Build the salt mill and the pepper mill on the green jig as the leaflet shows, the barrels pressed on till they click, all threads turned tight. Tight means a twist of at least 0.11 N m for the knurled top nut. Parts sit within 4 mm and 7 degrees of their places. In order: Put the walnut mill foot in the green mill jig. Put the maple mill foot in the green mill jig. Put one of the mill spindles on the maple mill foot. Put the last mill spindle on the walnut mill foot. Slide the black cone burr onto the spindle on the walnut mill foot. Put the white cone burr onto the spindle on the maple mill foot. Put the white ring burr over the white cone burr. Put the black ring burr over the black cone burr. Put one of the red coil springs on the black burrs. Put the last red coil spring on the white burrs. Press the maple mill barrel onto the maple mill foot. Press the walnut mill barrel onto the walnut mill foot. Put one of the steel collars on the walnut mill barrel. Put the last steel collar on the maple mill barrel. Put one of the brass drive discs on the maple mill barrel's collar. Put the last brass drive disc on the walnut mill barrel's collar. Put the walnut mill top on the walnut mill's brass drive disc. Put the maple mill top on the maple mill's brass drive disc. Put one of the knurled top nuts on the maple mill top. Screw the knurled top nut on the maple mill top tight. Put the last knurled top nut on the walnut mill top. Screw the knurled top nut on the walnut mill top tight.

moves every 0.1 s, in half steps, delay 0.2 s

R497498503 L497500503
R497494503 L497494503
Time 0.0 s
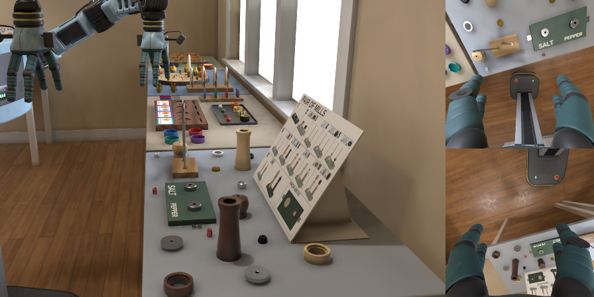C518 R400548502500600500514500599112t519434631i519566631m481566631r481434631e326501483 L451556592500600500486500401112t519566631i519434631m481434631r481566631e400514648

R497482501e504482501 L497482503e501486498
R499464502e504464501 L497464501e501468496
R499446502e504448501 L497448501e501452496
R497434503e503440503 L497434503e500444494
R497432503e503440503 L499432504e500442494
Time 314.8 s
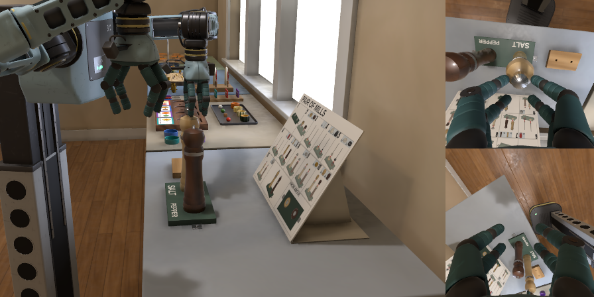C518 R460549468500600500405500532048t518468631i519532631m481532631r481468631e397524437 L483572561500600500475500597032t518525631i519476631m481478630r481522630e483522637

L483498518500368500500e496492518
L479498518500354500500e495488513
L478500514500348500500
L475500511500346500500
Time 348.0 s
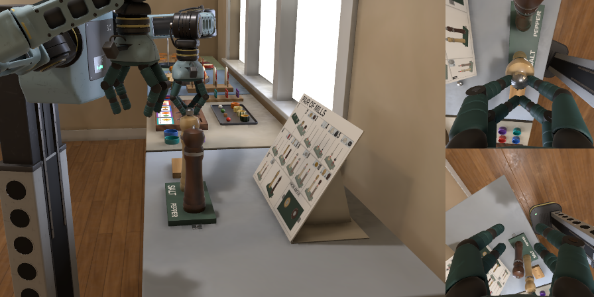C518 R461549468500600500405500532048t518468631i519532631m481532631r481468631e397524437 L477573564500600500402500478016t519516630i519483630m481495628r481505628e482520641

L503498503500530500500
L501498503500528500500
L501498503500522500500i500536478m500526482
L501498503500518500500
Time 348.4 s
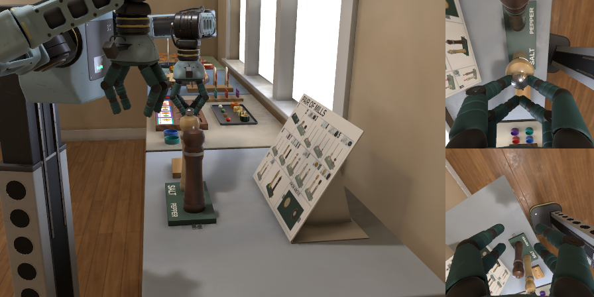C518 R461549468500600500405500532048t518468631i519532631m481532631r481468631e397524437 L478573564500600500400500495016t519516630i519483630m481495628r481505628e482521641

L497500503500500500500
L497500503
hold
hold
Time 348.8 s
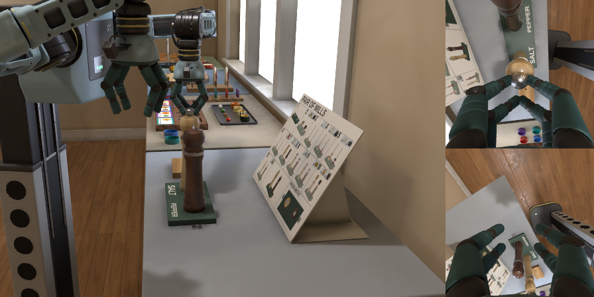C518 R460549468500600500405500532048t518468631i519532631m481532631r481468631e397524437 L478573565500600500400500501016t519516630i519483630m481495628r481505628e482521641

hold
L499498502500502500500
L499498502500508500500
L501498503500518500500
L501498503500524500500
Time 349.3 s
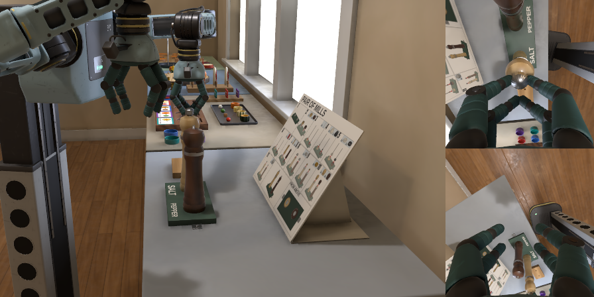C518 R460549468500600500405500532048t518468631i519532631m481532631r481468631e397524437 L478573565500600500400500500016t519516630i519483630m481495628r481505628e482521641

L502498501500526500500
hold
hold
hold
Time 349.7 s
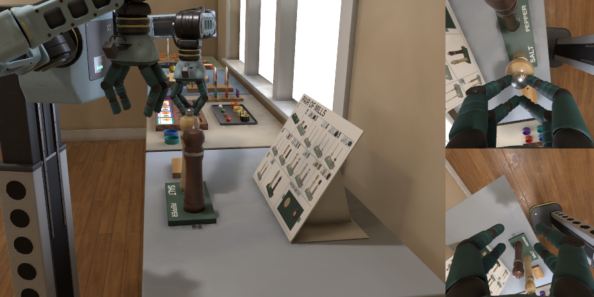C518 R461549468500600500405500532048t518468631i519533631m481532631r481468631e397524437 L479573565500600501401500510016t519516630i519483630m481495628r481505628e482521641

hold
L497500503498502499500
hold
hold
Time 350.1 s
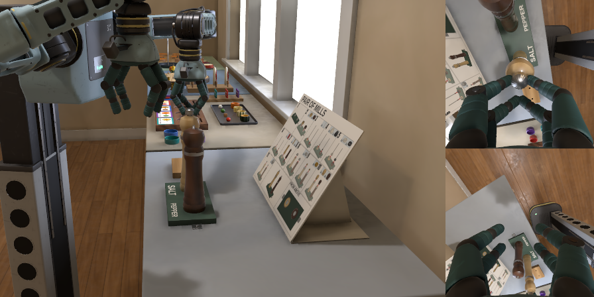C518 R461549468500600500405500532048t518468631i519532631m481532631r481468631e397524437 L479573564500600501401500514016t519516630i519483630m481495628r481505628e482521640

hold
L499498502500508500500
L501498503500514500500
L501498503500514500500
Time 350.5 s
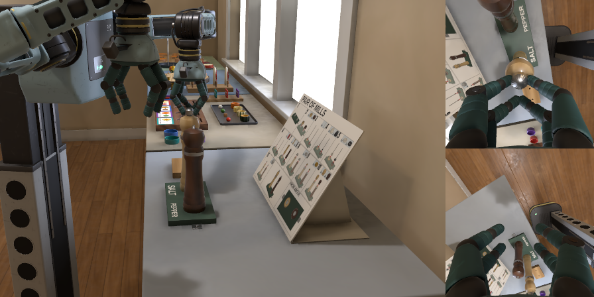C518 R460549468500600500405500532048t518468631i519532631m481532631r481468631e397524437 L479573564501600500401501515016t519516630i519483630m481495628r481505628e482521641

hold
hold
hold
hold
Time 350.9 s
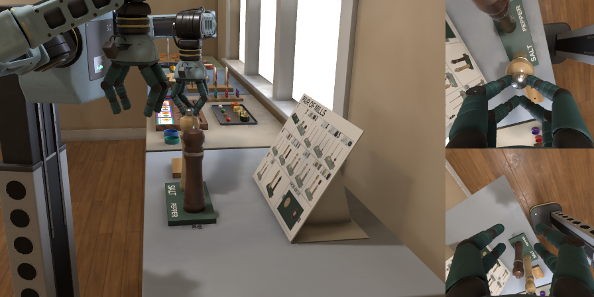C518 R461549468500600500405500532048t518468631i519532631m481532631r481468631e397524437 L479573564501600500402500521016t519516630i519483630m481495628r481505628e482521641

Lt500489496i501520491m500514492r500486492
Lt499500500i500501500m500499500r500499500
Lt500502500i500498500m500498500r500502500
Lt500504500i500496500m500496500r500504500
Lt500509500i500491500m500487501r500514501
Lt500510500i500490500m500485502r500516502
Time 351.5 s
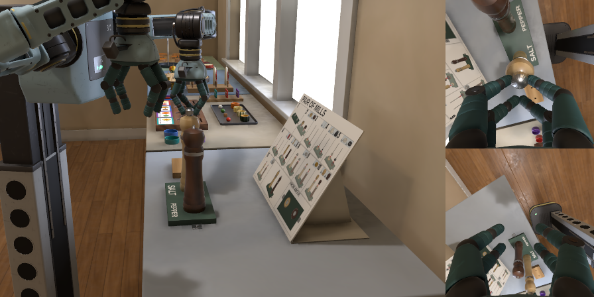C518 R460549468500600500405500532048t518468631i519532631m481532631r481468631e397524437 L479573564501600500402500521020t519518630i519482631m481492628r481506628e482521641

L497500501t500505500i500495500m500487502r500514502
Lt500500501i500499500m500491502r500509502
L497496501r500505501
L499490502r500503501
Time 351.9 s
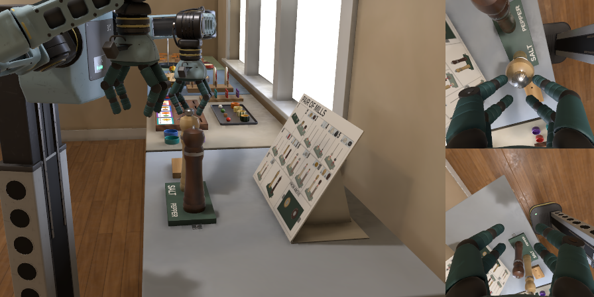C518 R461549468500600500405500532048t518468631i519532631m481532631r481468631e397524437 L479573564500600500402500521038t519527630i519473631m481480630r481520630e482521641

L499478504
L499466504499500502500m500499500
L497460503t499500500r500501500
L497464501
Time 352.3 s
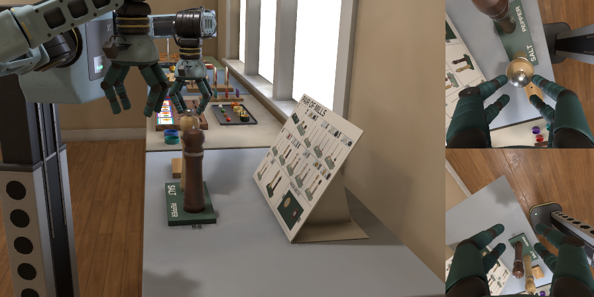C518 R461549468500600500405500532048t518468631i519532631m481532631r481468631e397524437 L479571564500600500402500521036t519526631i519474631m481475631r481525631e482521641

L497474501
hold
hold
hold
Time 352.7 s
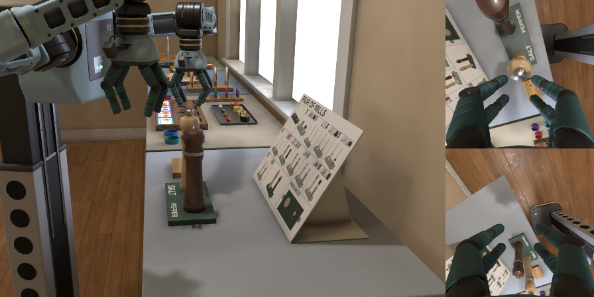C518 R460549468500600500405500532048t518468631i519532631m481532631r481468631e397524437 L479566564500600500402500521036t518526631i519474631m481474631r481526631e482518641

hold
L499498508500496500500
L501500515500488500500
L504500531500470500500
L508500545500454500500
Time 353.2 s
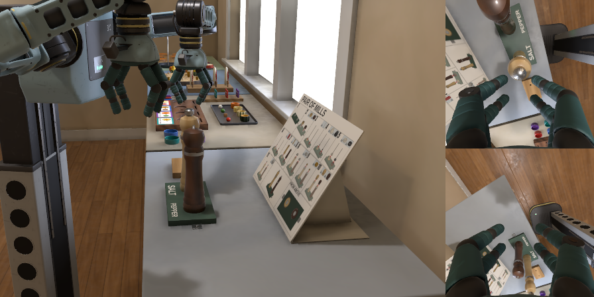C518 R460549467500600500405500532048t518468631i519532631m481532631r481468631e397524437 L479565565499600500402499520036t518526631i519474631m481474631r481526631e482518641

L509498560500438500500
L512498570500428500500
L512500576503424499500
L514500577502422501500
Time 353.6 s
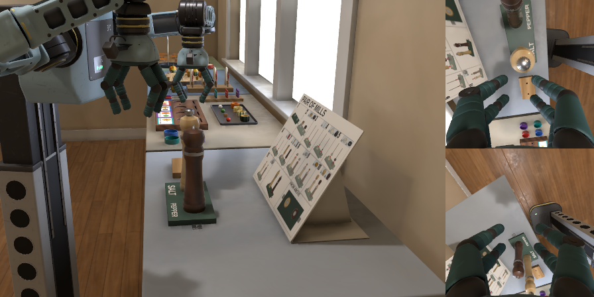C518 R461549467500600500405500532048t518468631i519532631m481532631r481468631e397524437 L480565570499600500400499499036t518526631i519474631m481474631r481526631e480518647

L517504574502422501500e463496564
L523510567500420500500
L532518560500420500500
L539526553502420501500
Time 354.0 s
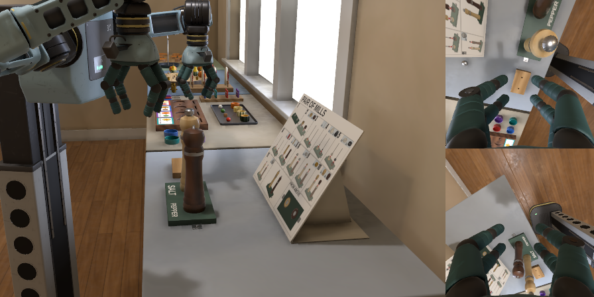C518 R460549468500600500405500532048t518468631i519532631m481532631r481468631e397524437 L483565582499600500410499457036t518526631i519474631m481474631r481526631e474519658

L544532549502420501500
L548536546503420499500
L548538544501420498500
L551538543501422498500
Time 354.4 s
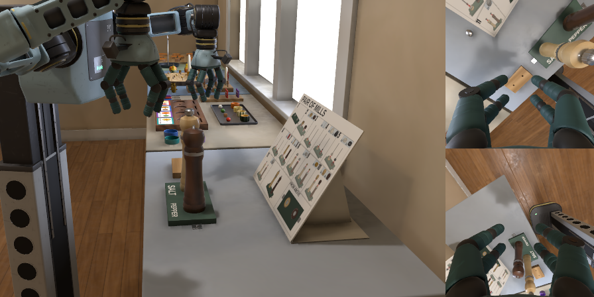C518 R460549468500600500405500532048t518468631i519532631m481532631r481468631e397524437 L489569591499600500438499422036t518526631i519474631m481474631r481526631e470520665

L549538542501422498500
L551536543501422498500
L551536543501420498500
L551536543501420498500e495508509
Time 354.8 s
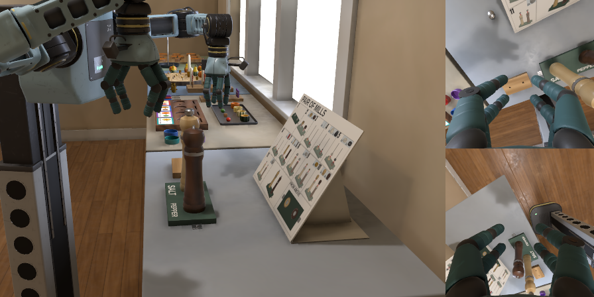C518 R460549468500600500405500532048t518468631i519532631m481532631r481468631e397524437 L497575598499600500478500402036t518526631i519474631m481474631r481526631e467523668

L550538545501420498500e494506506
L548538544500420500500
L549538542500422500500
L549538542501422498500
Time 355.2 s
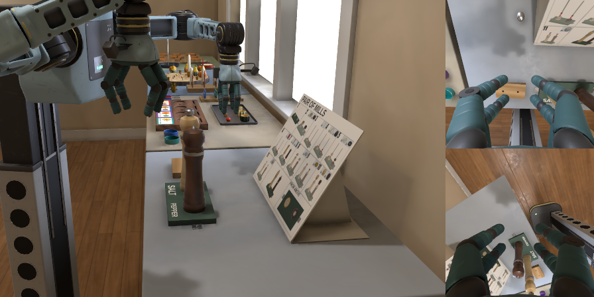C518 R461549468500600500405500532048t518468631i519532631m481532631r481468631e397524437 L506581605499600500523500403036t518526631i519474631m481474631r481526631e466524670

L550538538503422499500
L550540534503420499500
L551544524501420498500
L550548515501420498500
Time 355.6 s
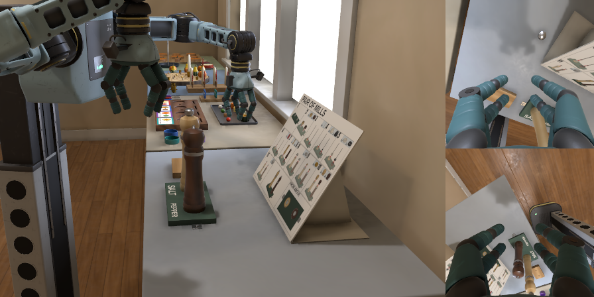C518 R461549468500600500405500532048t518468631i519532631m481532631r481468631e397524437 L514588612499600500563500422036t518526631i519474631m481474631r481526631e465527670

L550552509501420498500
L550554502501420498500
L551554500501420498500
L549554500501422498500
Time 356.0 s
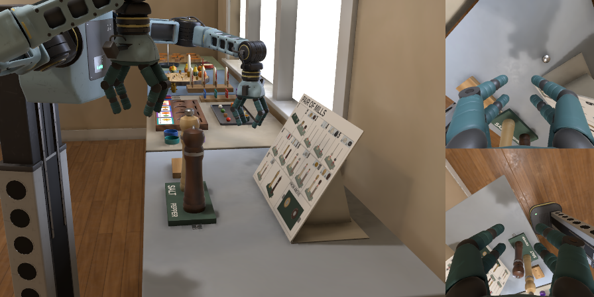C518 R461549468500600500405500532048t518468631i519532631m481532631r481468631e397524437 L523596615499600500591501458036t518526631i519474631m481474631r481526631e468530667

L549554500501422498500e528518457
L549556498501422498500
L549556498501422498500
L545556499501426498500
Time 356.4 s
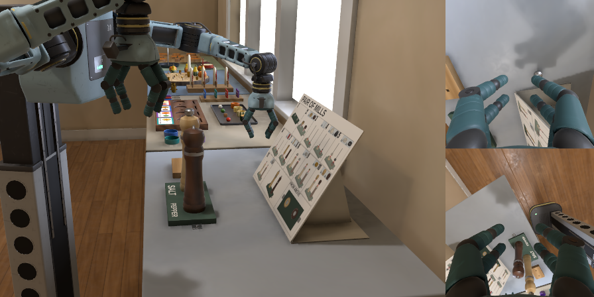C518 R461549468500600500405500532048t518468631i519532631m481532631r481468631e397524437 L531605615499600500600501501036t518526631i519474631m481474631r481526631e472534661

L536556500501440498500
L528554499501454498500
L515544499501472498500
L506532500
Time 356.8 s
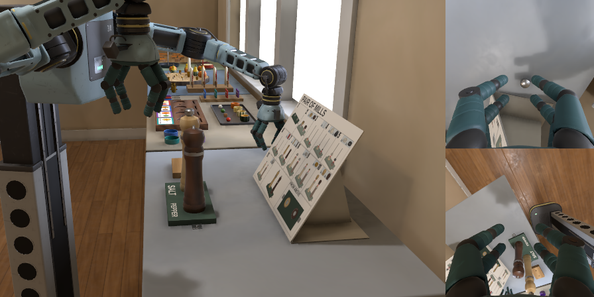C518 R461549468500600500405500532048t518468631i519532631m481532631r481468631e397524437 L539614615499600500591501542036t518526631i519474631m481474631r481526631e476538653

L501518503501494498500
hold
hold
hold
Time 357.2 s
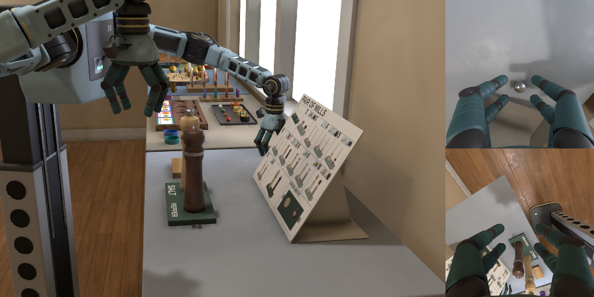C518 R461549468500600500405500532048t518468631i519532631m481532631r481468631e397524437 L541620614499600500585501553036t518526631i519474631m481474631r481526631e477541649

L498504499
L498510499
L497522501
L497532501
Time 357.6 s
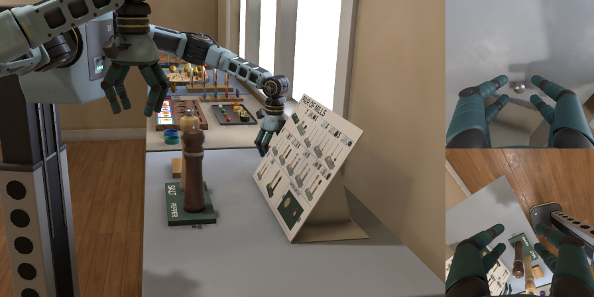C518 R460549468500600500405500532048t518468631i519532631m481532631r481468631e397524437 L542621614500600500585500553036t518526631i519474631m481474631r481526631e477541649

L497538501
L497540501
L497534501
L497526501
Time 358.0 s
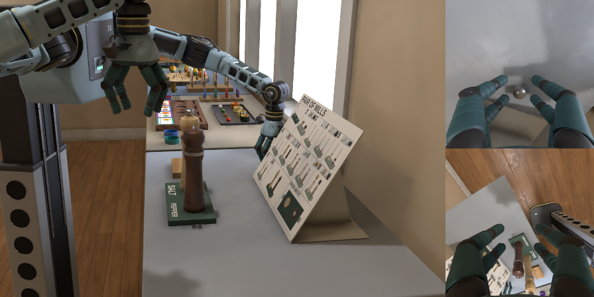C518 R461549468500600500405500532048t518468631i519533631m481532631r481468631e397524437 L542626614499600500585500553036t518526631i519474631m481474631r481526631e477543647

L497514501
hold
hold
hold
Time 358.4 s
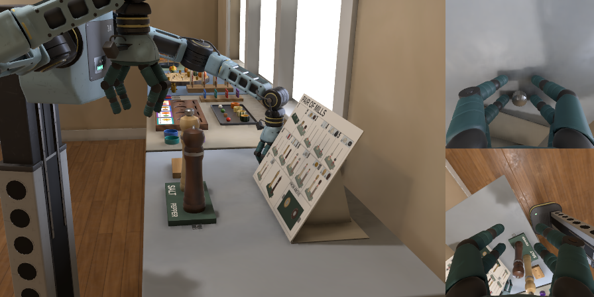C518 R461549468500600500405500532048t518468631i519532631m481532631r481468631e397524437 L541630614500600500585500553036t518526631i519474631m481474631r481526631e477546645

hold
Lt500488500i500512500m500512500r500488500
hold
Lt500497499i500506500m500505500r500494500
Lt500496498i500505498m500506498r500494498
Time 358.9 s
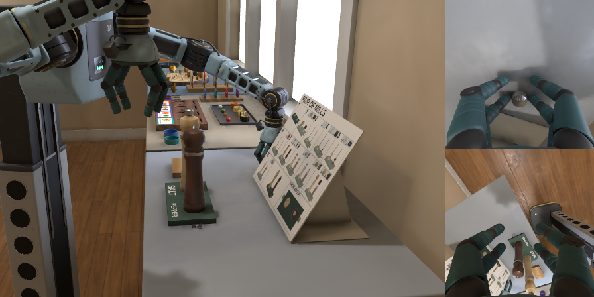C518 R461549468500600500405500532048t518468631i519533631m481532631r481468631e397524437 L541631614500600500585500553025t518520632i519479631m481479631r481521631e477546645

Lt500494497i500508496m500511495r500489495
Lt500490497i500512495m500515494r500485494
hold
Lt500497499
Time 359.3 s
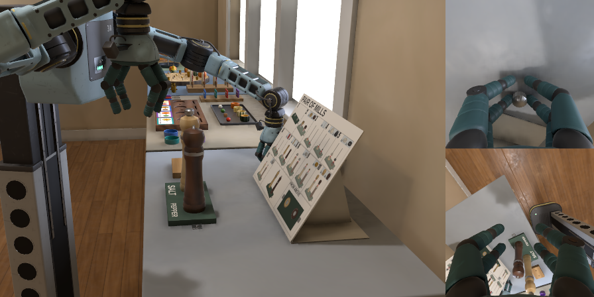C518 R461549468500600500405500532048t518468631i519532631m481532631r481468631e397524437 L541631614500600500585500553009t518513629i519488629m481482631r481518631e477546645

hold
Li500501500
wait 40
L497496501
L497492501
L497480501
L497462501
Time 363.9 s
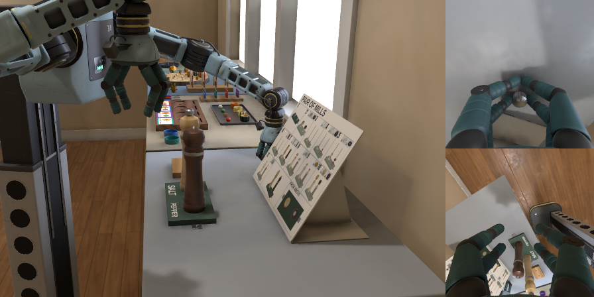C518 R461549468500600500405500532048t518468631i519532631m481532631r481468631e397524437 L541630614500600500585500553000t518508628i519494627m481483631r481517631e477546645

L497436501498498499500
L499410502498494499500
L497388501500492500500
L497370501500492500500
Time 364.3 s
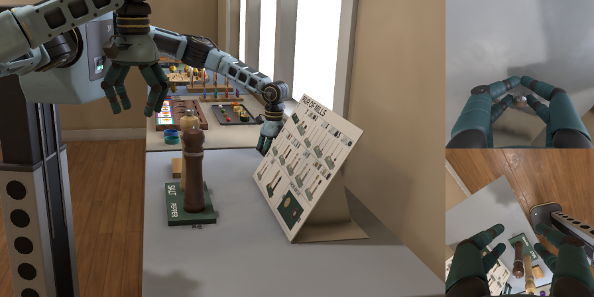C518 R461549468500600500405500532048t518468631i519532631m481532631r481468631e397524437 L541624614500600500585500553000t518508628i519494627m481483631r481517631e477543647

L493366496500490500500
L484372484500490500500
L470390464499490502500
L451412439499490502500
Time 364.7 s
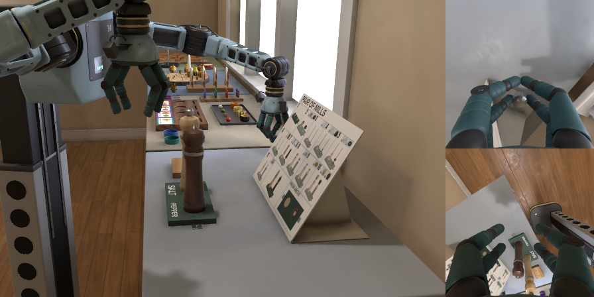C518 R461549468500600500405500532048t518468631i519532631m481532631r481468631e397524437 L541604614501600500582500557000t518508628i519494627m481483630r481517631e477535653

L435432418499490502500
L424446402500490500500
L417454396500490500500
L415458390499490502500
